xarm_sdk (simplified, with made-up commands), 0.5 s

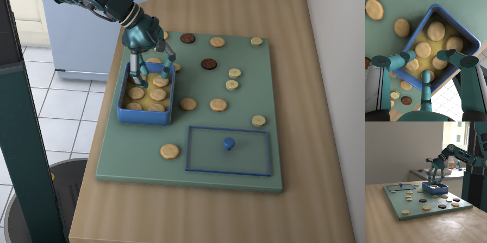R 224 -183 1007, 13 -19 -97, -95 27 -18, 46, tips 0 -32 153, 27 16 153, -27 16 153. Base. Camera -48 -1098 1829, 26 65 -72, 94 -33 4
arm.set_servo_cartesian([224.3, -183.5, 1006.7, -169.6, -8.2, -107.5])
arm.set_gripper_position(266)
arm.move_thumb(0.0, -31.7, 152.8)
arm.move_index(27.4, 15.8, 152.7)
arm.move_middle(-26.9, 15.5, 152.7)
base.move(0.0, 0.0, 0.0)

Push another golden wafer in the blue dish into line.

arm.set_servo_cartesian([257.2, -197.7, 1017.6, -177.4, -10.2, -112.2])
arm.move_index(27.2, 15.9, 152.9)
arm.move_middle(-26.8, 15.5, 152.8)
